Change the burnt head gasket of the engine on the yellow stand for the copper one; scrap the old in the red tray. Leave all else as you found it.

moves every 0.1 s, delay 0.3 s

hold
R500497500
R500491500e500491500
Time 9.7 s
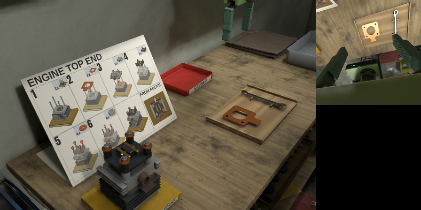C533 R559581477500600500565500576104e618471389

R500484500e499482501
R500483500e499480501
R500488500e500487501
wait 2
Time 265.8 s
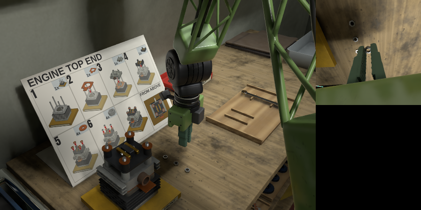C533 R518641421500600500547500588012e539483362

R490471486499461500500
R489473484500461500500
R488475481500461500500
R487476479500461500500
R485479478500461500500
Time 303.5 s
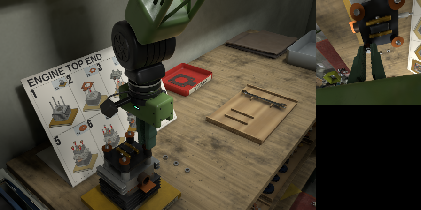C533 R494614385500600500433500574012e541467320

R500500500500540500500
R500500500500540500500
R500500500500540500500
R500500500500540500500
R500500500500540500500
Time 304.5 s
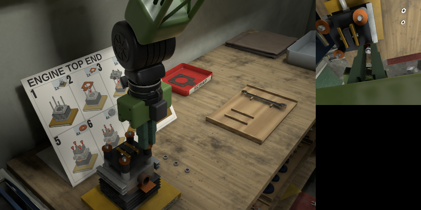C533 R494614385500600500572500569012e540467320

R500500500500540500500
R500500500500540500500
R500500500500540500500
R500500500500540500500
R500500500500540500500
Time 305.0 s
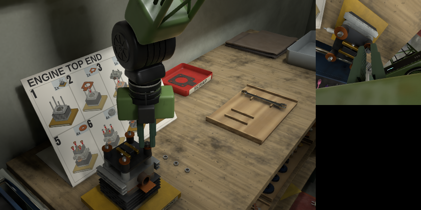C533 R494614385500600500600500499012e540467320

R500500500500541500500
R500500500500541500500
R500499500500541500500
R500499500500535500500
R500499500500527500500
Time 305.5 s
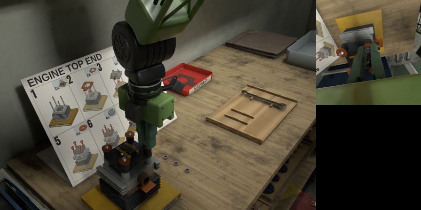C533 R495614385500600500572500430012e540467320

R500500500500517500500
R500500500500508500500
hold
hold
R500500500500500500510
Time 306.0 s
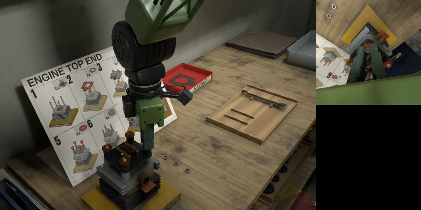C533 R495614385500600500524500403013e541467320

R500500500500500500506
hold
hold
R500498500
R500491500
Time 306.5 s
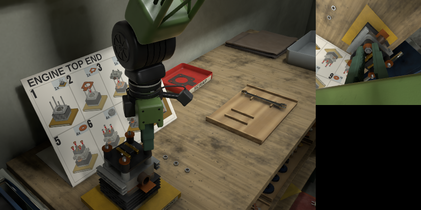C533 R495614385500600500522500403019e541467320

R500485502500498500500
R502484508500490500500
R505488517500482500500
R508496528500474500500
R510503535500469500500
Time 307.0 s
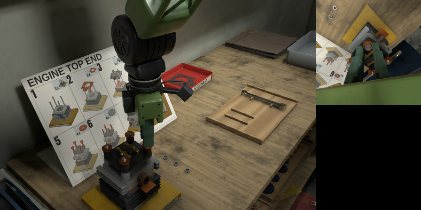C533 R495611385500600500523500403019e542466318

R511511537500467500500
R511516535500466500500
R509522534501465500500
R509527531501465500500
R508531527501464500500
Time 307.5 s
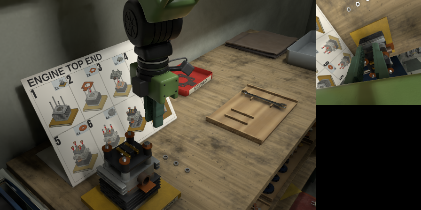C533 R499610400500600499567500426019e542468326

R507536524500463500500
R506539519500462500500
R505543516501462500500
R503543511501462500500
R502541507501465500500
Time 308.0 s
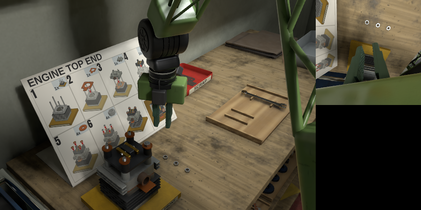C533 R503625416500600499599500484019e537476347

R501534504501471500500
R500523502500480500500
R500514500500488500500
hold
R500501500500499500500
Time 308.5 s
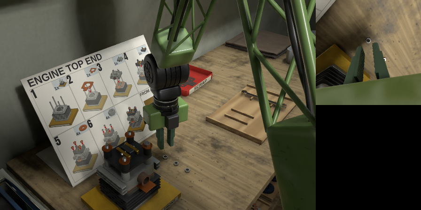C533 R505647422500600500587500549019e530486365

hold
R500500500
R500503499
R500509499500501500500
R500513500500502500500
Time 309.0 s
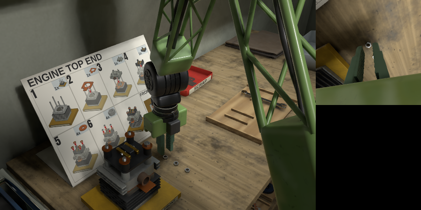C533 R505651422500600500582500558019e529488368

R500514500
R500511499500501500500
R500506500
hold
R500500500500500500481
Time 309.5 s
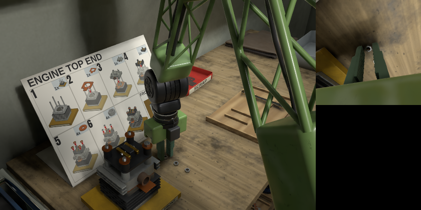C533 R505657421500600500583500556019e527491372

R500500500
hold
hold
hold
hold
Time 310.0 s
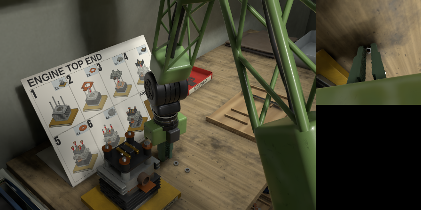C533 R505657421500600500583500556013e527492373

R500493500500498500500
R500486500500495500500
R500479499500487500500
R499476499500477500500
R498469498500468500500
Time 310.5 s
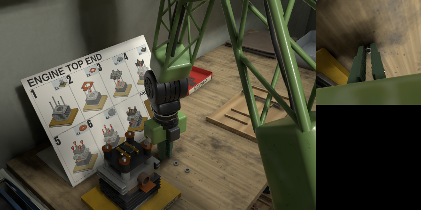C533 R505655421500600500582500558012e527491372

R497464496500462500500
R496463494500460500500
R494463493500460500500
R491464491500461500500
R490465488500461500500
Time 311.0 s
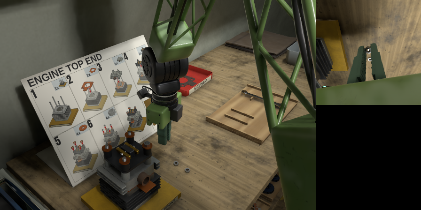C533 R504639420500600500540500592012e532483360

R488467486500460500500
R486469483500460500500
R483473480500460499500
R481476478499460500500
R479479476499460500500
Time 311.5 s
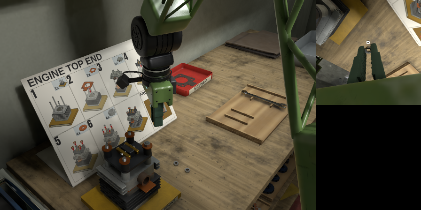C533 R499620414500600500466500594012e536475343

R479482474500460500500
R477487473500460500500
R476492472499461500500
R475496471499461500500
R476500471500461501500
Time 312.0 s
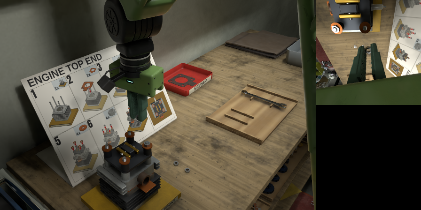C533 R488608401500600501410500544012e537470329

R478505474500463501500
R482508478499468500500
R487510486499477500500
R493509493500485501500
R498505497500492501500
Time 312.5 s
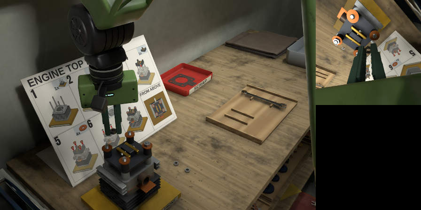C533 R475608386500600501404500473012e534468321

R500502499
hold
hold
R500503500
R500506500
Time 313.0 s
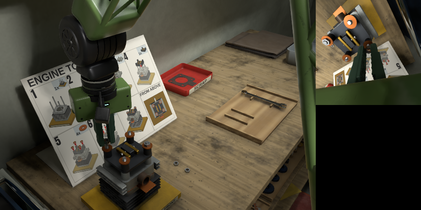C533 R473611383500600500411500455012e531469321

R500506500
R500504500
hold
R500501500500503500500
R500501500500517500500
R500501500500532500500
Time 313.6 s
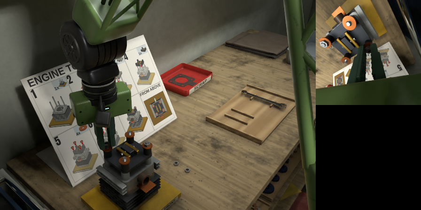C533 R473613382500600500411500455012e530470322

R500501501500540500500
R500501501500541500500
R500501501500541500500
R500501500500541500500
R500501500500541500500
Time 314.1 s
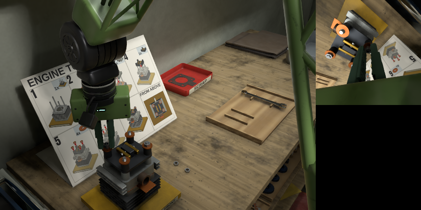C533 R473613382500600500400500494012e530470322

R500501500500541500500
R500501501500541500500
R500501500500541500500
R500501500500541500500
R500501500500541500500
